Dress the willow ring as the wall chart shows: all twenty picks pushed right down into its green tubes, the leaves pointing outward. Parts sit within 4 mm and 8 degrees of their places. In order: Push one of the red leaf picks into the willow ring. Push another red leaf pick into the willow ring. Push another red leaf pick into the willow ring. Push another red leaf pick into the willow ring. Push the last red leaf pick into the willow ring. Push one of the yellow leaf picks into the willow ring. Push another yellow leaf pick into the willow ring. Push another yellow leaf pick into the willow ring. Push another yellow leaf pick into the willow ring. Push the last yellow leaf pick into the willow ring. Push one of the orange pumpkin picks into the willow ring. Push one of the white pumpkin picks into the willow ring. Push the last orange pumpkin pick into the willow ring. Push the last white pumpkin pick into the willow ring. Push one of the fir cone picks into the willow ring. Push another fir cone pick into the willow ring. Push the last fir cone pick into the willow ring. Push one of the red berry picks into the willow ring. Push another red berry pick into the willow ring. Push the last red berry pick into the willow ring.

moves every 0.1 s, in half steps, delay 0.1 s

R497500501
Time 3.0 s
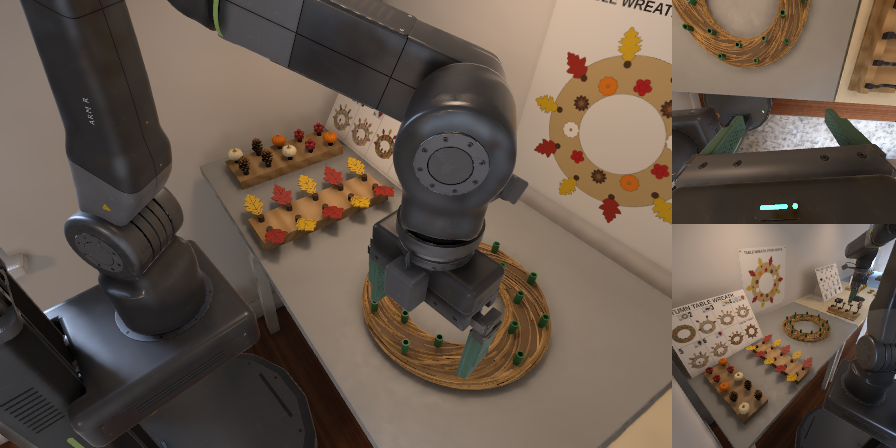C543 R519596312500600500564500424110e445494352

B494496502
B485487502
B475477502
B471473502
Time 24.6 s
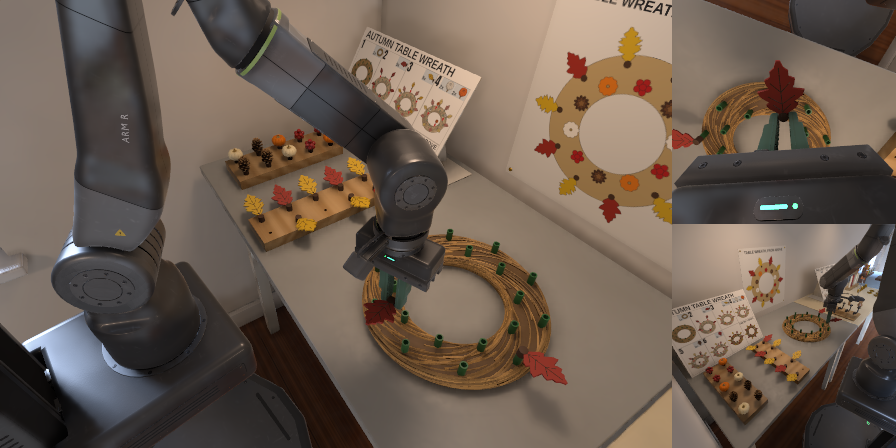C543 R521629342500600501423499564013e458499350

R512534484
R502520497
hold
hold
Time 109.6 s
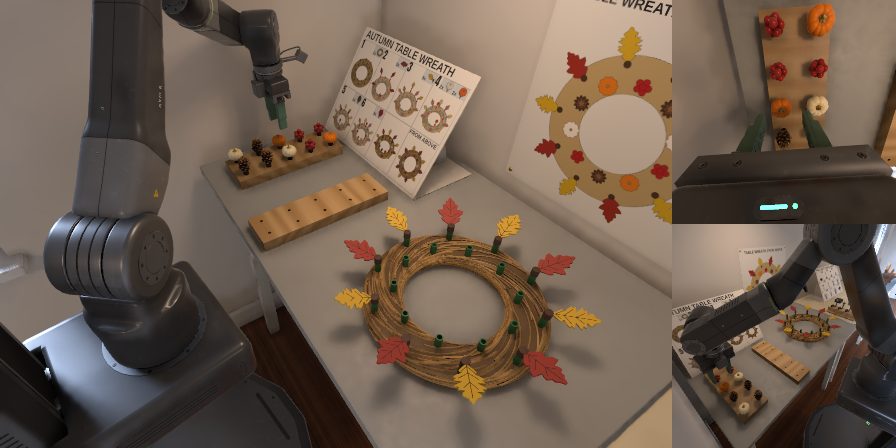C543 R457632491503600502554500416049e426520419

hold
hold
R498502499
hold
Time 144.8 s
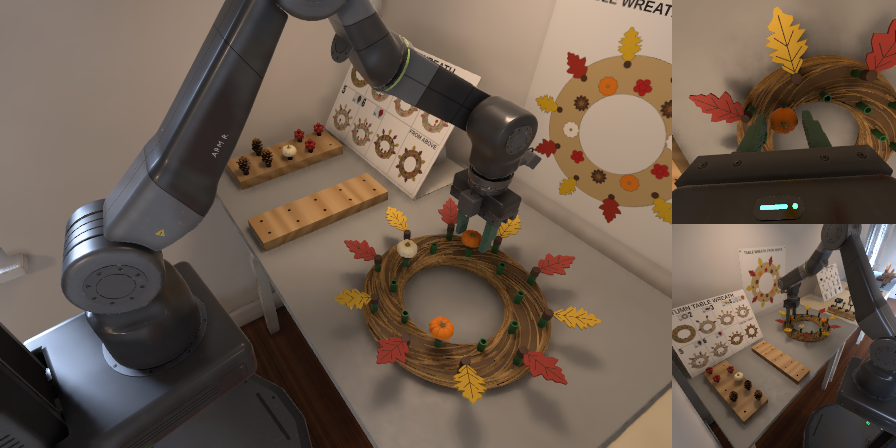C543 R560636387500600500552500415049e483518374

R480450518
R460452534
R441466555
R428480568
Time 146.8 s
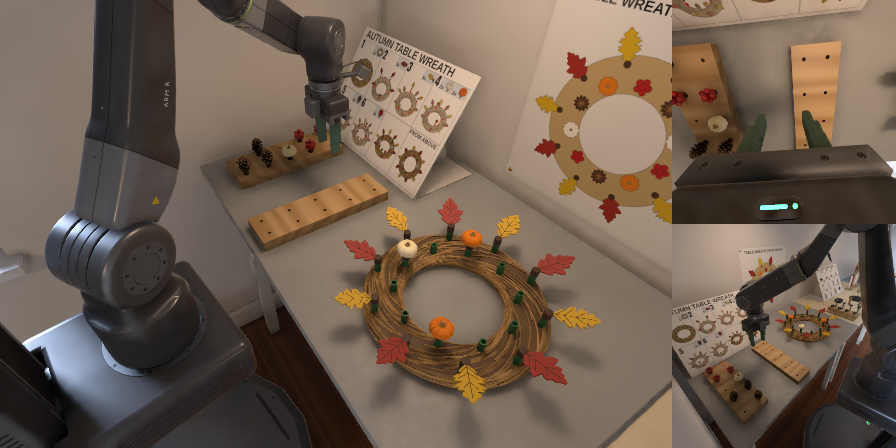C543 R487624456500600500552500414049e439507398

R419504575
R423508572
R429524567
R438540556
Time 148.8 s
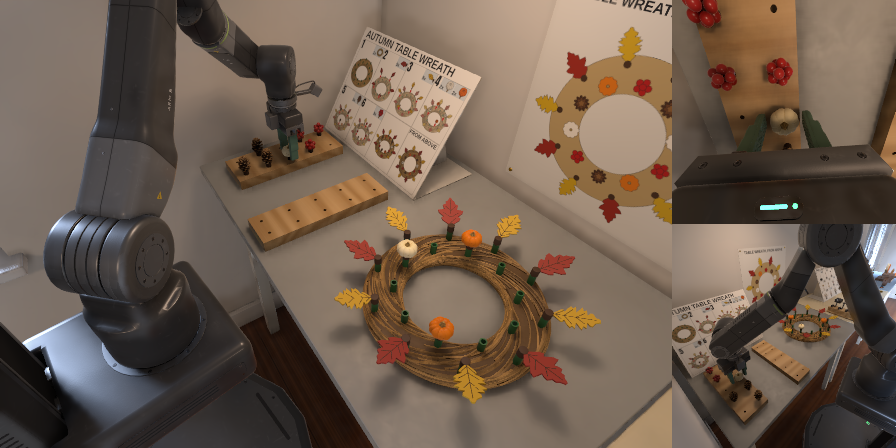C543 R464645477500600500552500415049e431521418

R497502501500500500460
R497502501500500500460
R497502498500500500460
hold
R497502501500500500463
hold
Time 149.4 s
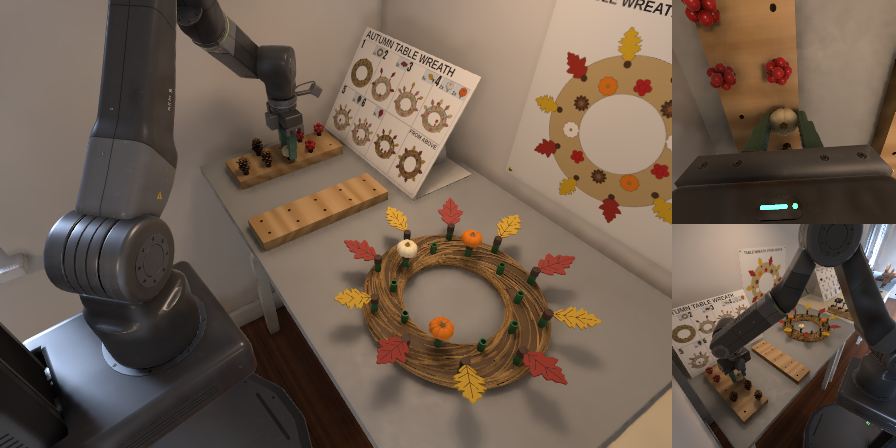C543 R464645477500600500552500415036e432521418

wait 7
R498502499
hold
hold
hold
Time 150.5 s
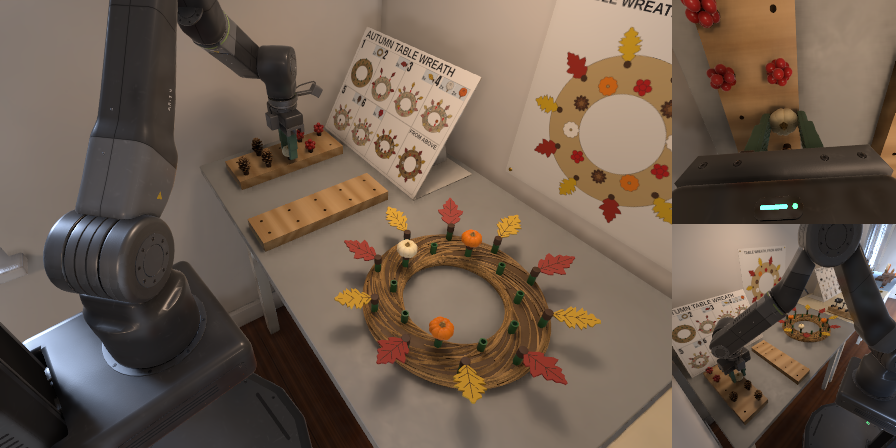C543 R464645477500600500552500415036e432521418

R496492500
R496480500
R496466500
R498454499
R503438495
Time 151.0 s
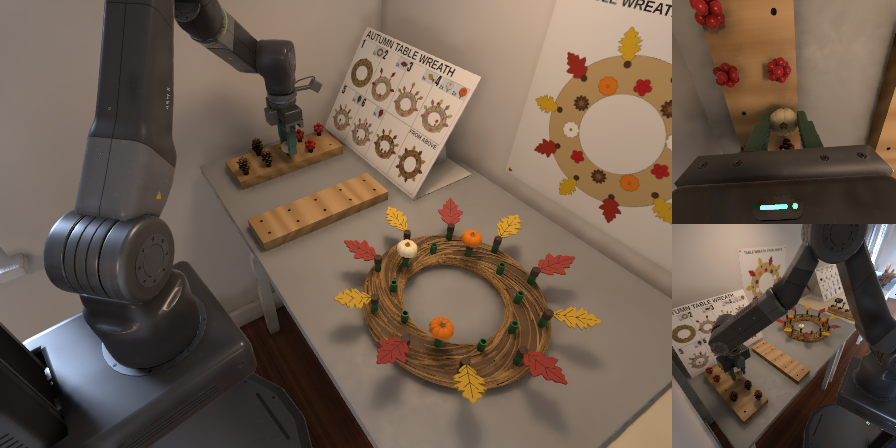C543 R464639477500600500552500415036e431517414

R508428486
R522424469
R536430449
R549452431
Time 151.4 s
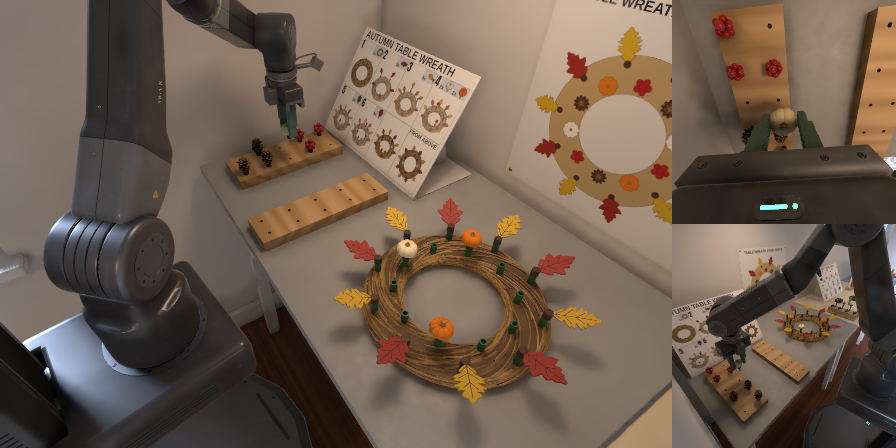C543 R468624472500600501552501415036e432509403

R558476421
R563492416
R561500415
R561502415
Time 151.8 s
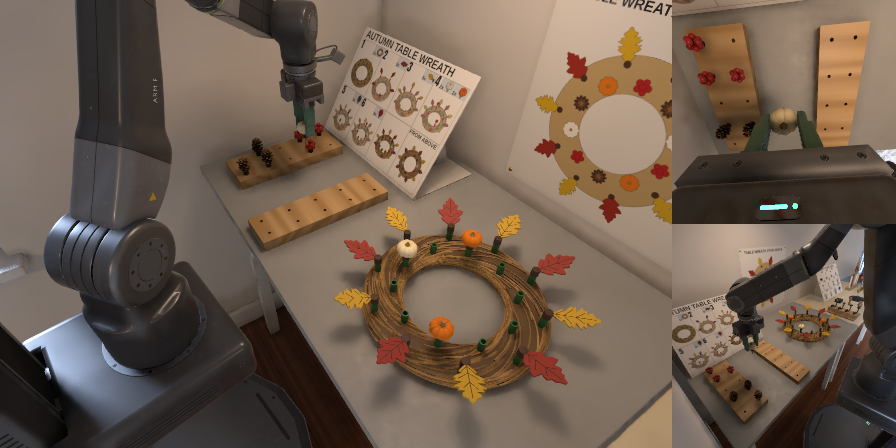C543 R482618455499600501552501415036e436503392

R562502414
R562500414
R561502415
R563502416
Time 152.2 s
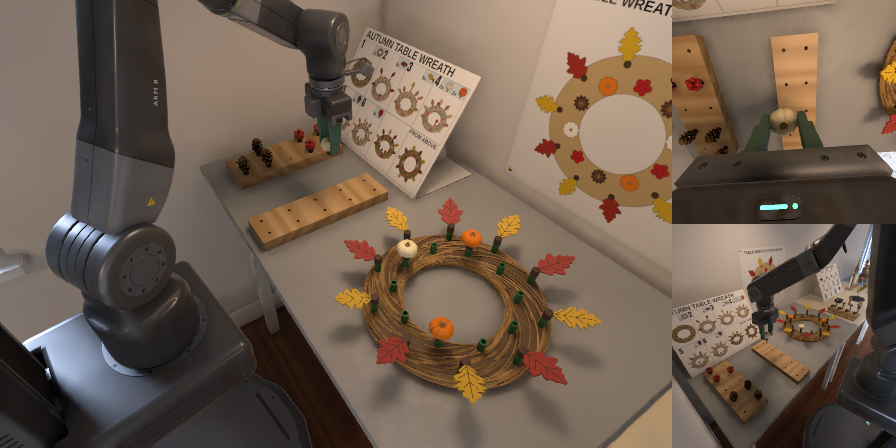C543 R496619437499600501552501415036e442501384

R563500416
R562500414
R562502414
R561502415
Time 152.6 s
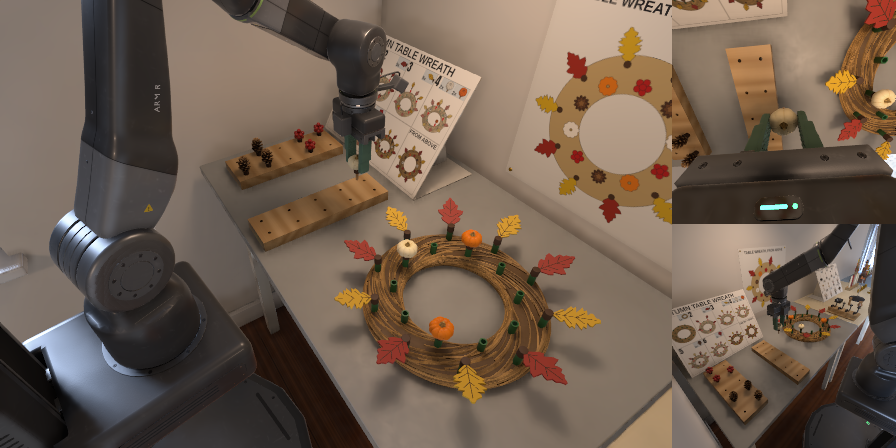C543 R510619418499600501552501415036e448500377

R563500416
R563500416
R564500415
R562502414
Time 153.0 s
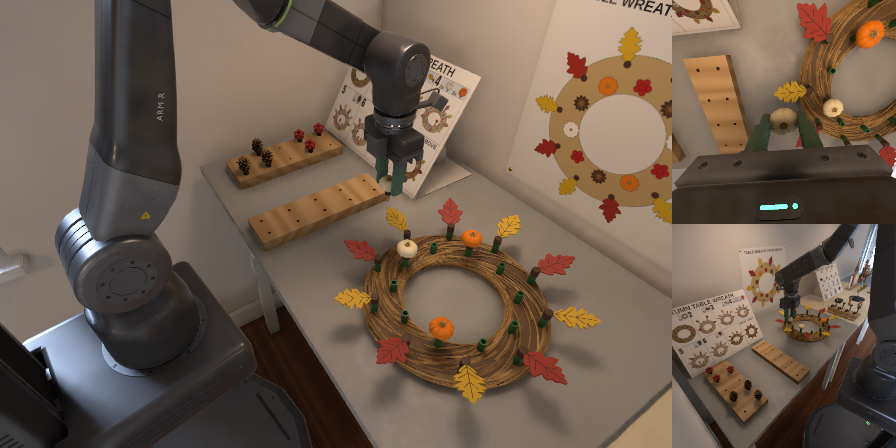C543 R525619400499600501552501415036e455501371

R561502415
R563500416
R563500416
R562500414
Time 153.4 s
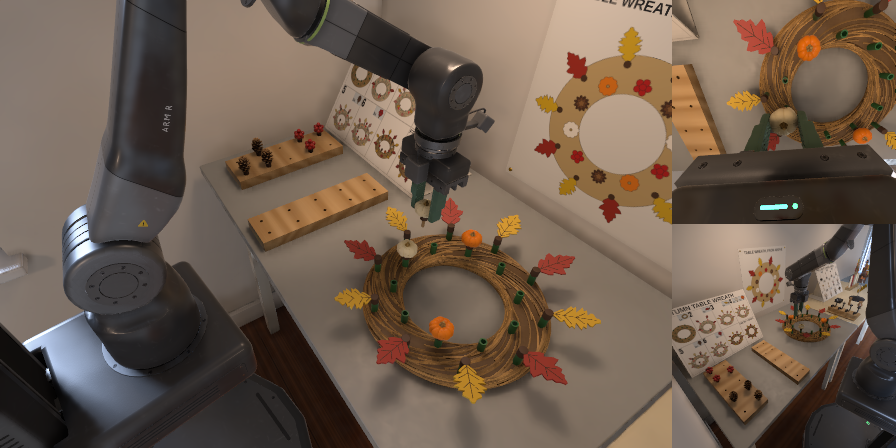C543 R539619381499600501552501415036e463503365

R562500414
R561500415
R563502416
R563508416
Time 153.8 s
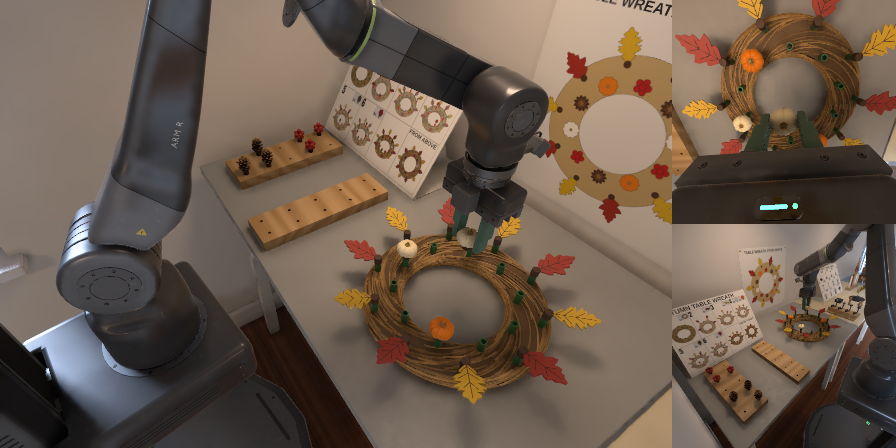C543 R553619363499600501552501415036e473507358

R559518419
R549538431
R537556447
R519554472
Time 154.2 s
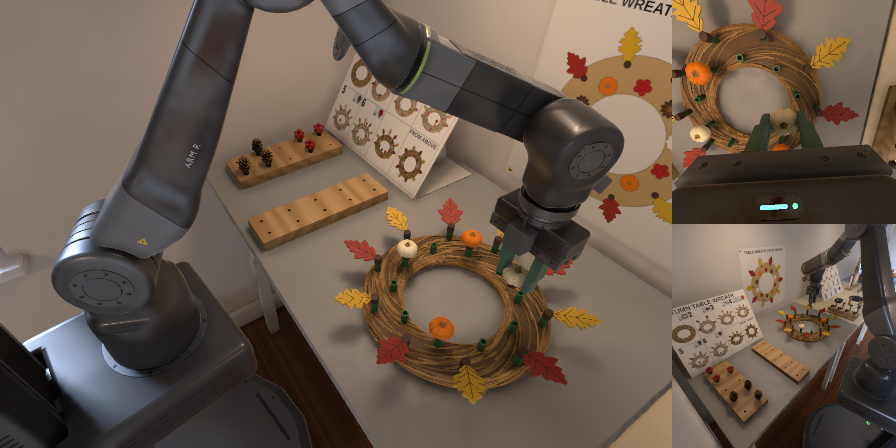C543 R566625347499600500552501415036e485515353

R506540490
R498518499
R496506500
hold
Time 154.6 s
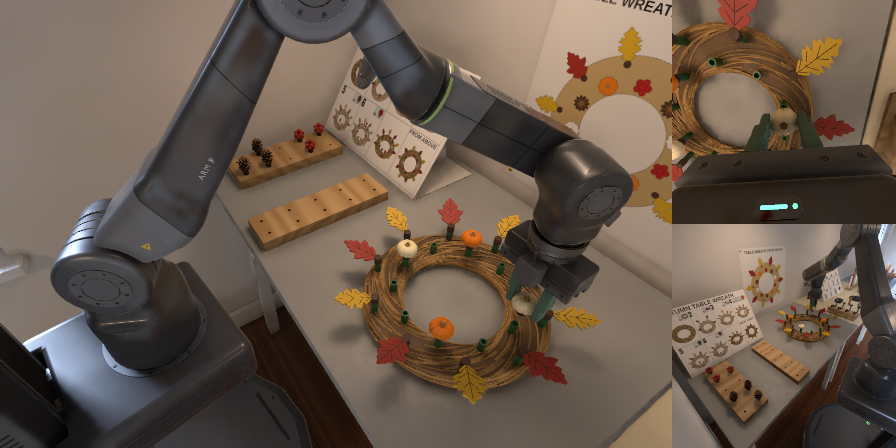C543 R568632344500600500552500415036e488517353

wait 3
R496500502
R496498502
hold
hold
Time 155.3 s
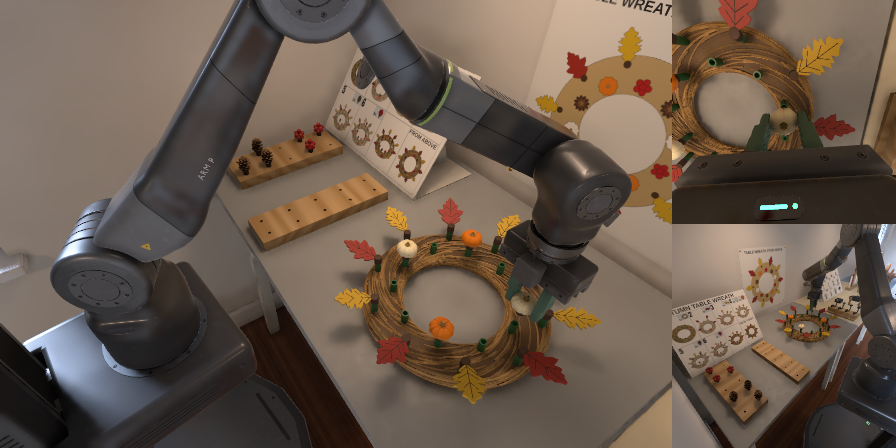C543 R568631344500600500552500415036e488517353

hold
R497502501
R496506500
R496510500
R496512500
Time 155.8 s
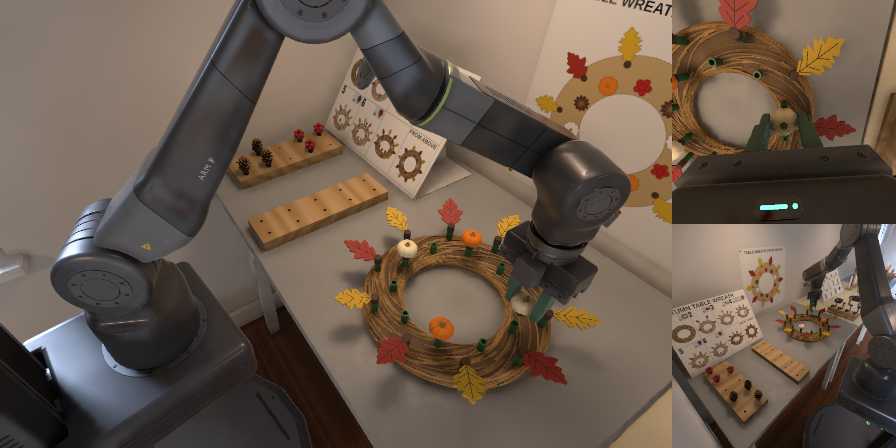C543 R568633344500600500552500415036e488518353

R497510501
R497510501
R497510501
R496510500
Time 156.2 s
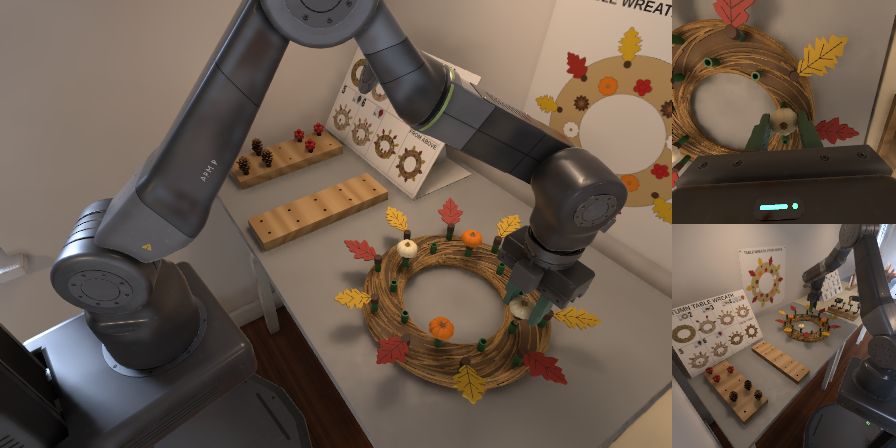C543 R568635344499600500552500415036e489519353

R497510501
R497510501
R497510501
R497510501
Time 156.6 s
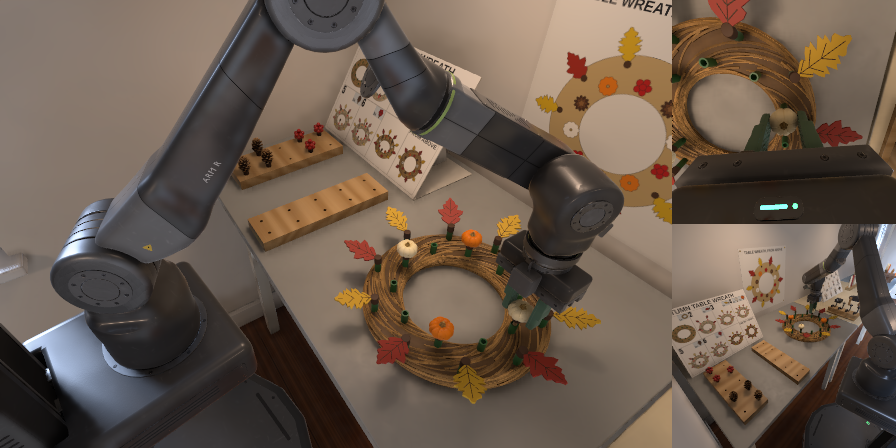C543 R568637344499600500552500415036e490519353

R496510500
R496510500
R497508501500500500513
hold
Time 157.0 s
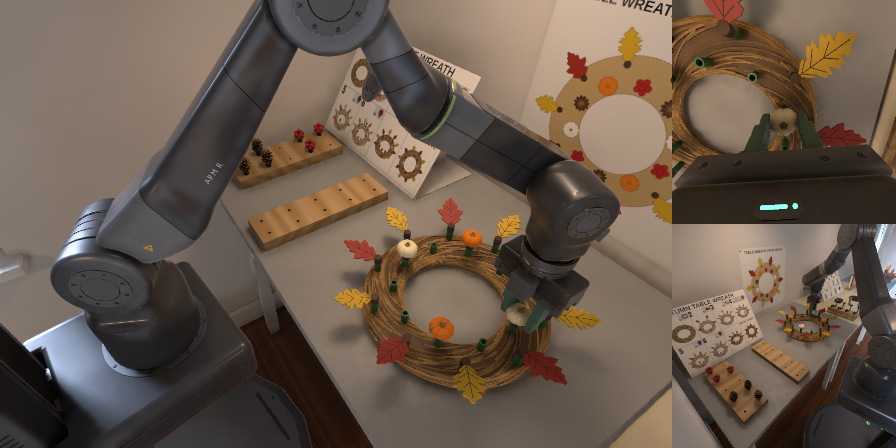C543 R567639344499600500552500415036e491520353

hold
hold
hold
hold
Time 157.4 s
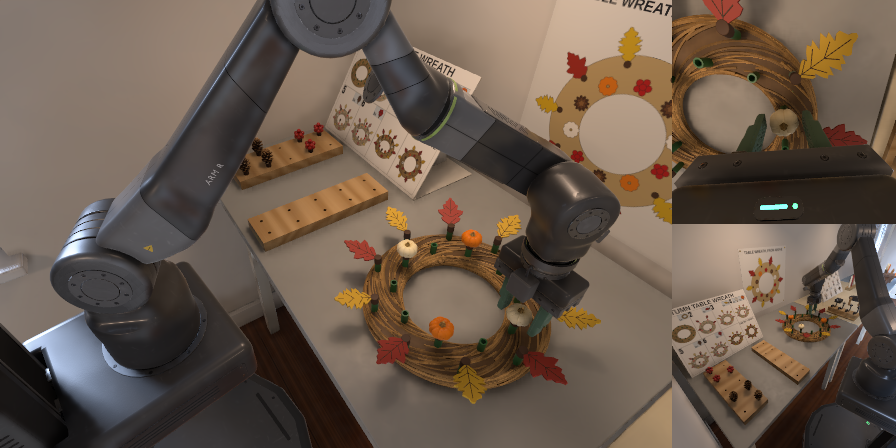C543 R568639344499600500552501415049e491521353

hold
hold
hold
R497490501
R496478500
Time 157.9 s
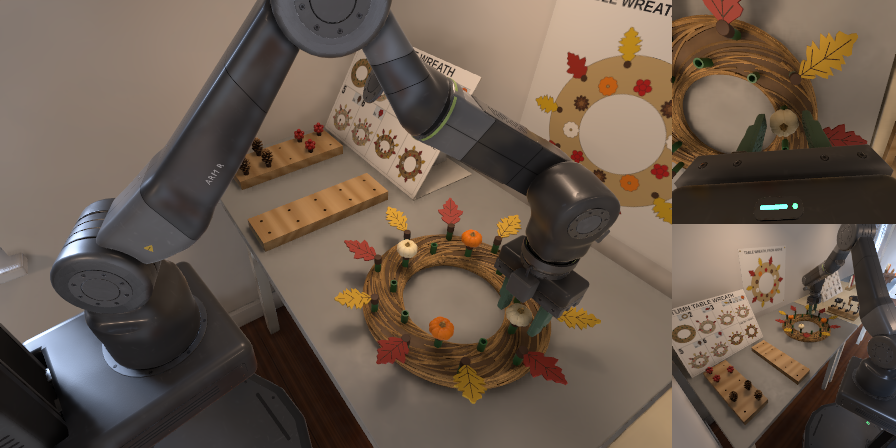C543 R568639344499600500552501415049e491520353

R496464500
R493456503500500500497
R477450519
R456452537
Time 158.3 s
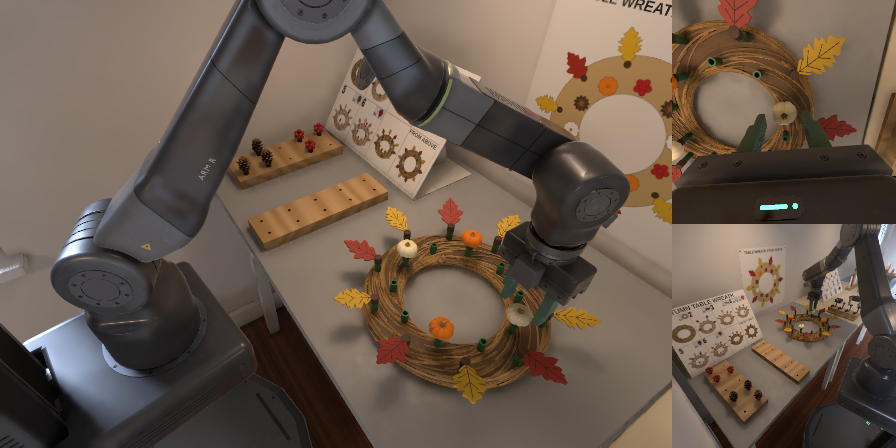C543 R566630346499600500552501415049e486515353

R437464557
R422482570
R416494575500500500500
R414498576
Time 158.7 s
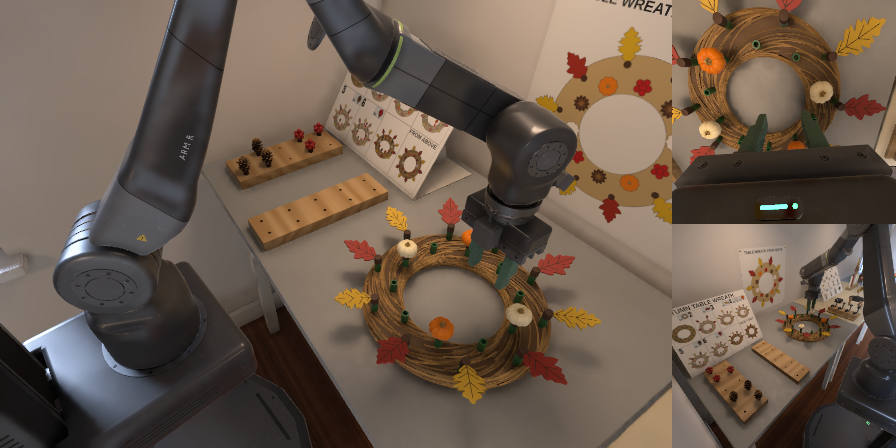C543 R551625359500600500552500415046e473507358

R414500576
R414500576
R414500576500500500500
R414500576
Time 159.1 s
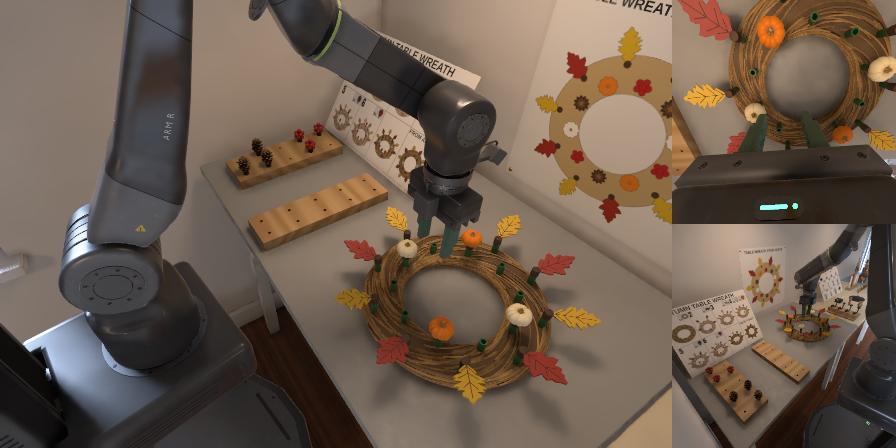C543 R533624375500600500552500415046e461502364

R414502576
R415500577
R414500576
R414500576
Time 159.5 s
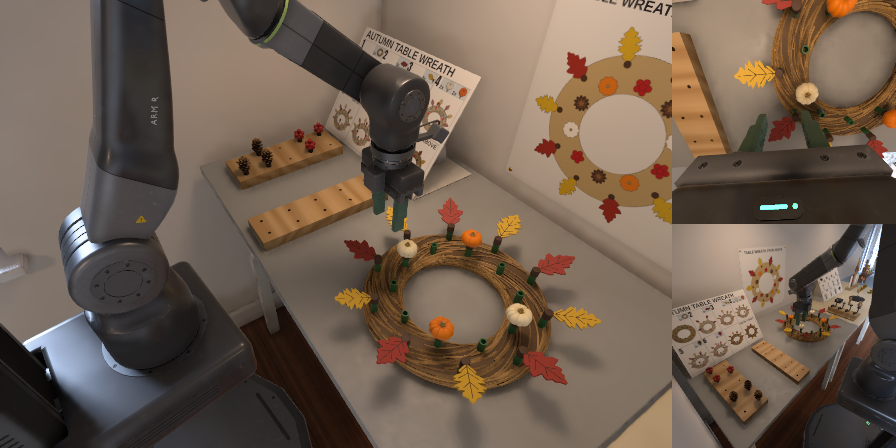C543 R515624392500600499552499415046e450498369

R414500576
R413502578
R414502579
R414500579
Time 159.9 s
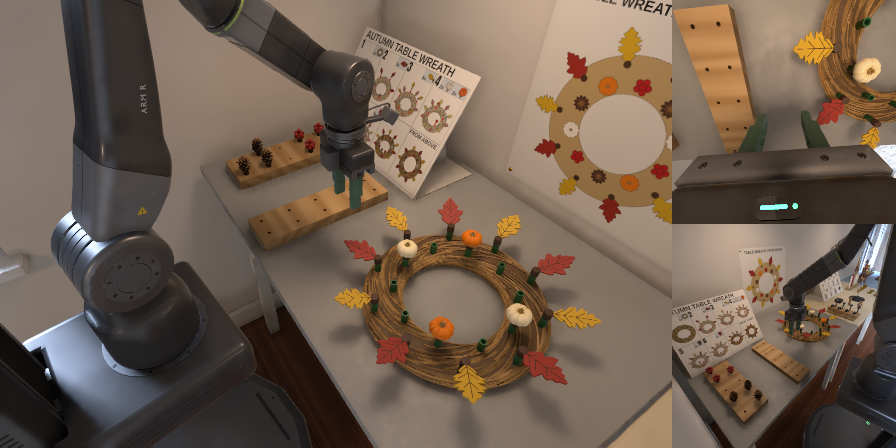C543 R497624408500600499552499415046e440497373

R414502576
R413502578
R414502579
R414502579
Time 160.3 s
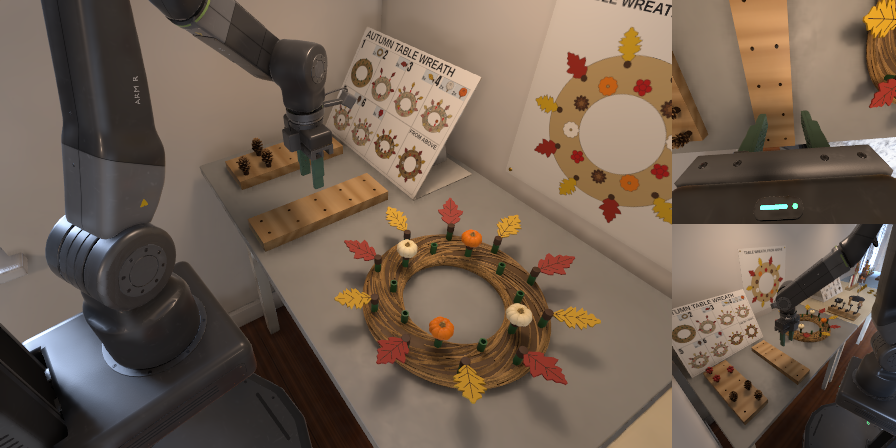C543 R479624424501600500552499415046e433497377

R413502578
R413502578
R414502579
R414502579
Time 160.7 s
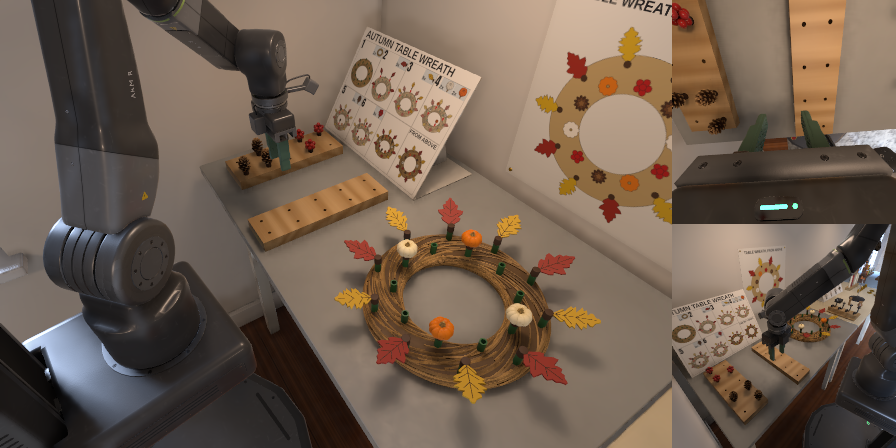C543 R458624442501600500552499415046e426498384

R414504579
R415508577
R421524571
R432538562
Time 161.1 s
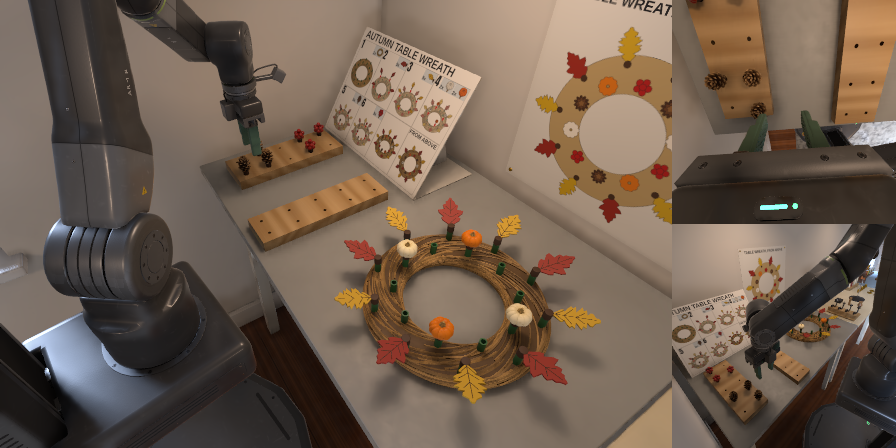C543 R443626456500600500552499415046e419502394

R457542539
R481538519
R494522506
hold
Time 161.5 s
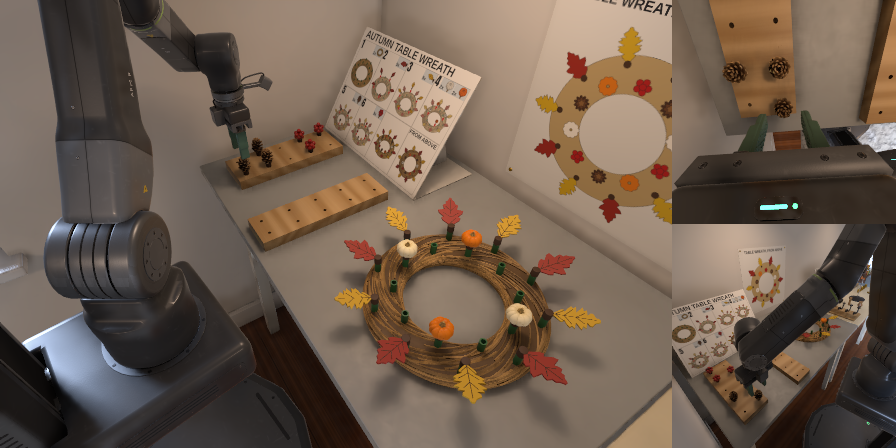C543 R438633461500600500552500415046e417506401

R497502501
hold
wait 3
R497504501
hold
